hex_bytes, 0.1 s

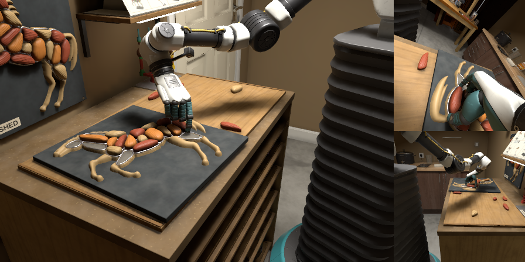R -52 420 831, 0 100 0, 54 0 -84, 49, tips 15 2 124, 15 89 125, 6 43 74, -10 40 66, -21 39 60. Base. Camera 471, -1 47 88, 100 1 0

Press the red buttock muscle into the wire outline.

800800800800800800A9080080080080080080080080080080080080080C8007FE800800800
